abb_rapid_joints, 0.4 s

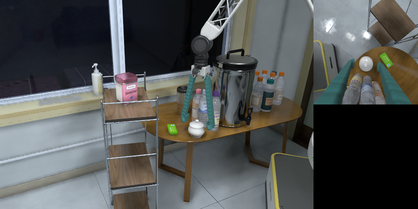R joints 2 28 120 0 32 -75, 740 -21 83, -1 0 -100, 96 -29 -1, 125. Torso joints 126. Camera 537 1238 737, 30 -87 -40, -95 -33 0
MoveAbsJ [1.8,28.5,120.4,0.1,31.6,-75.1], vmax, fine, tool0;
g_MoveTo 125.1;
Set_torso [126.1];

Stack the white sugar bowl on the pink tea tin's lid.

MoveAbsJ [1.8,31.7,122.0,0.2,26.4,-75.1], vmax, fine, tool0;
g_MoveTo 107.8;
